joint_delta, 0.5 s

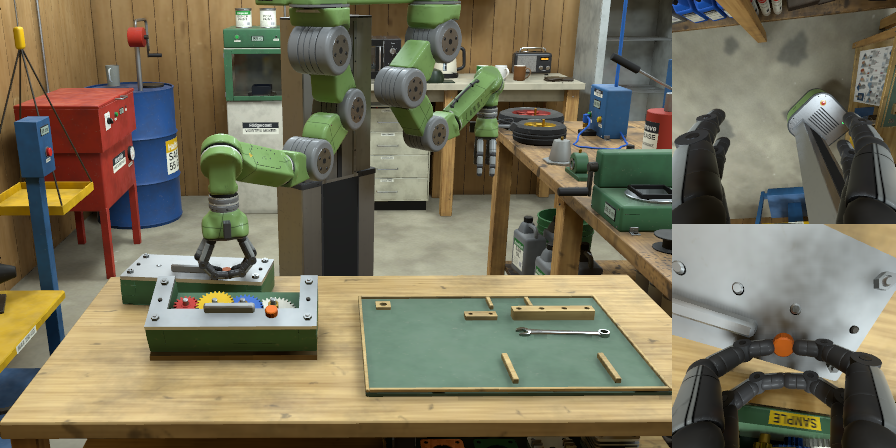R joints 74 -30 74 65 128 138 -8, 179 -543 928, 0 0 -100, 48 88 0, 16, tips 19 -16 131, 18 16 131, -18 5 126, -18 -6 127. L joints 92 -50 78 89 71 -161 110, 70 467 979, 0 0 -100, 66 -76 0, 126, tips 18 74 147, 18 -74 147, -18 -74 147, -18 74 147. Torso joints 776. Base. Camera 1360 -1325 1498, -70 64 -31, 68 74 0

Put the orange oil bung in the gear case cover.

R499497516494488515490511t500493500i500507500m500509501r500491501 L500501499500500501500500 B500500500
